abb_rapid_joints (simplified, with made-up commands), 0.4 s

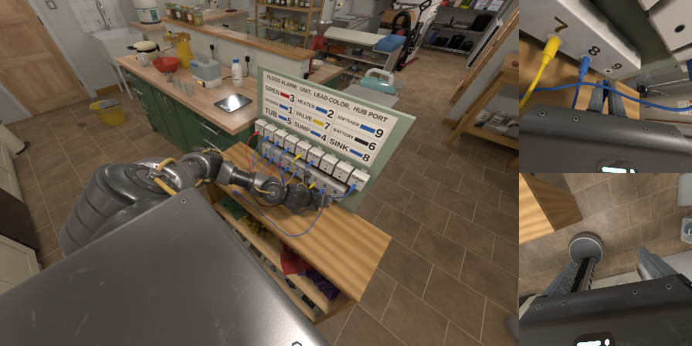R joints -20 134 30 127 -64 33 155, 391 -383 442, 0 0 -100, 0 -100 0, 110. L joints 40 44 -77 98 4 -38 -77, 616 218 93, 79 -26 -56, 6 -86 50, 11. Torso joints 870. Base. Head 48 47. Camera 104 59 745, 46 51 -73, 74 -67 0
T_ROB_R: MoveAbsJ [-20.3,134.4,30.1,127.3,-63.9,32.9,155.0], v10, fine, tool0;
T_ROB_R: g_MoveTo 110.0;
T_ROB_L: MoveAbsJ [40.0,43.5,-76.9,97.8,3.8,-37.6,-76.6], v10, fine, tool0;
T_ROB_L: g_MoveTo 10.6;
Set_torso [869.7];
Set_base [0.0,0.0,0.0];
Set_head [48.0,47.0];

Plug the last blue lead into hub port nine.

T_ROB_L: MoveAbsJ [41.6,42.1,-76.1,94.1,1.2,-35.6,-75.3], v50, fine, tool0;
T_ROB_L: g_MoveTo 5.4;
Set_head [47.8,47.0];
